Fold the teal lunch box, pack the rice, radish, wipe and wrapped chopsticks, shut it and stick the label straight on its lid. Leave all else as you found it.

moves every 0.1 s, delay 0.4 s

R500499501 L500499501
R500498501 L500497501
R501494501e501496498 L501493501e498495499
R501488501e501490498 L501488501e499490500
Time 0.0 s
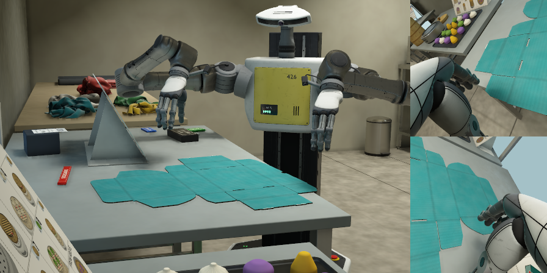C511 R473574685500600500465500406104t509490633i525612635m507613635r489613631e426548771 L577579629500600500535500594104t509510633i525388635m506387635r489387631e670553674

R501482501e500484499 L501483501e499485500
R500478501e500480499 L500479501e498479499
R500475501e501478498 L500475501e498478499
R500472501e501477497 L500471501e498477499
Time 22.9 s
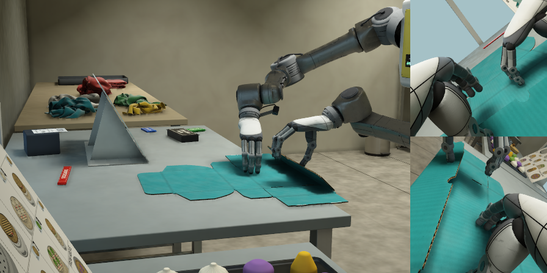C511 R533603660499600496495496400081t511503634i525600635m506601636r489600631e572538764 L557589630466594495593535513062t513485634i525407635m506407635r489407631e649565565

L522503495t499504500
Rm503498501 L508502498t499507500
L501501500500500499500t499506500
Rm503498502
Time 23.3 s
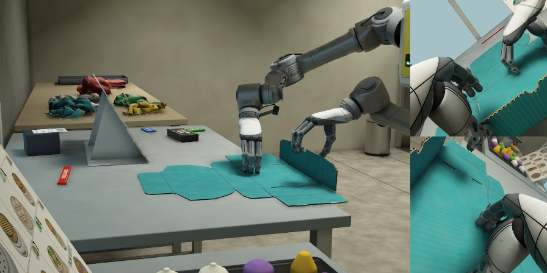C511 R533603660499600496494496400081t511503634i525600635m506601635r489600631e572538763 L573586627472596496595529514059t513483634i525407635m506407635r489407631e657565560

hold
Rt500499501 Lt500501500
Rm502498502
L500501500
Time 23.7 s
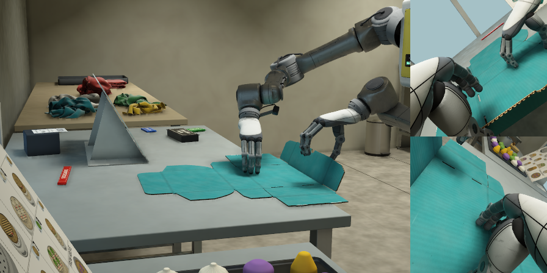C511 R533603660499600496494496400081t511503634i525600635m506601635r489600631e572538763 L575587627473596496595528514066t512489634i525407635m506407635r489407631e659565559

Rm501499500
Rt500504500i500497501 L499501500
Rt500509500i499494501m500497500
Rt500511500i499493500
Rt500510500i500494500
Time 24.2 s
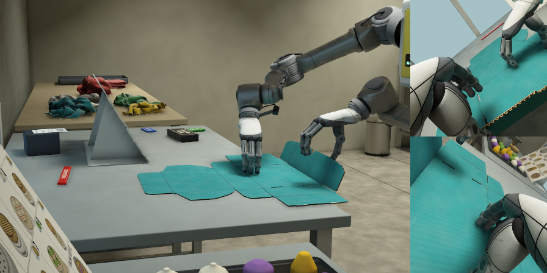C511 R533603660498600496494496400081t511503635i525600635m506600636r489600631e572538763 L575587627473596496595528514066t512490634i525407635m506407635r489407631e659565559

Rt500508500i500496500 L495499502500501502500
Rt500506500i500498500 L486498504499502505500
Rt500504500i500499500 L477498505499502506500
Rt500503500m501497500 L471499504499501506500
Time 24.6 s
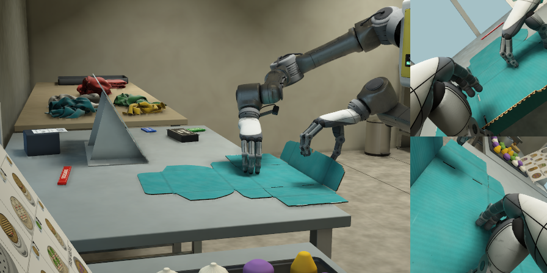C511 R533603660499600497495497400080t511504634i525598636m506601635r489600631e572538763 L575587627473596496595528514066t512490634i525407635m506407635r489407631e659565559

Rt500502501i500500501 L470502502e485498505
Rm501498501 L471506500500500503500t500497500e486496503
Rt500501501i500501500 L475509498t501496500
L481511496t501494500
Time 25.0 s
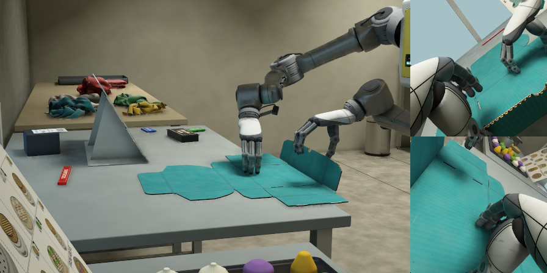C511 R533603660499600496495496400080t511503633i524598635m506601635r489600631e572538763 L568586628466594496593534512069t512492634i525407635m506407635r489407631e655565561

L486512496
L489511497t501492501
Rt500499500i501501500 L492509499t501491501
Lt502488501
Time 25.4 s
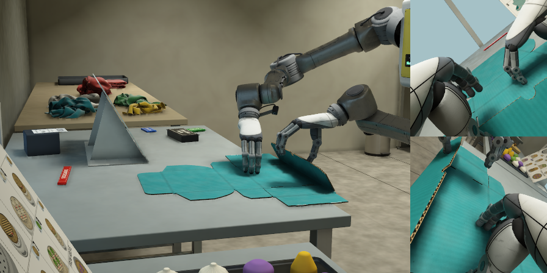C511 R533603660499600496496496400079t511504634i524598636m506600635r489600631e572538763 L556589628463593495592537512071t511495634i525407635m506407635r489407631e650564563

Lt502486501
Lt502485501
Lt503483500
L499504499t503482500
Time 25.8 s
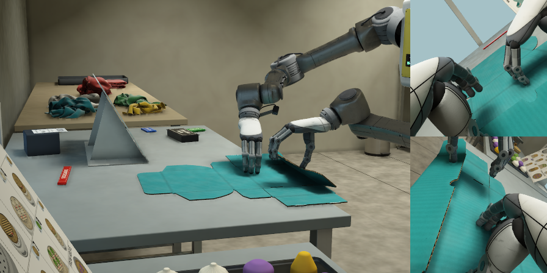C511 R533603660498600497496497400079t511504634i524599635m506600635r489600631e572538763 L553591627464593495593536512074t511497633i525407635m506407635r489407631e649564564

L504498500500501501500t503481500
L512492500501501500500t503481500
L521487499501501499500e508496490
L529489497500500497500e512496488
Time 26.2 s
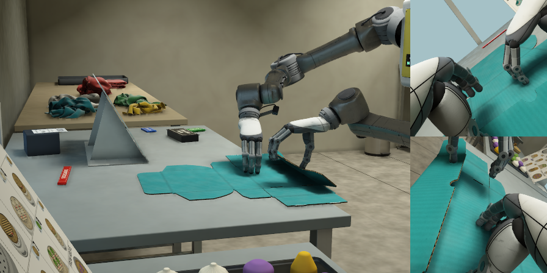C511 R533603660499600497495497400080t511503634i524598635m506600635r489600631e572538763 L554591627466594495593535512072t511496633i525407635m506407635r489407631e649564563

L534495495500500497500t500498500e518498488
L534501493500500497500t500502500e522499488
L531505494500500497500t499505500
L523505496500500497500t499507500
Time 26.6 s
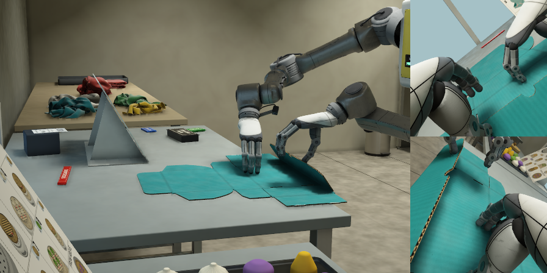C511 R533603660499600497495497400080t511503634i525598635m506600635r489600631e572538763 L562587627468595497594532511055t514478634i525407635m506407635r489407631e652563560

L511503498t499509500
Lt499508500
hold
hold
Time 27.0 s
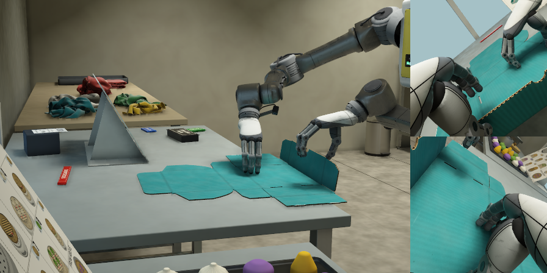C511 R533603660499600497495497400080t511503634i525599635m506600635r489600631e572538763 L575588624472596497595528511059t513482634i525407635m506407635r489407631e661563556

hold
L503506491499502500500t500498500r500501500
L506513481498504500500i500501500m500502500r500502500
L508518474498505499500m500501500r500503500
L506520472497505499500t500494500i500503500m500502500r500503500e523483479
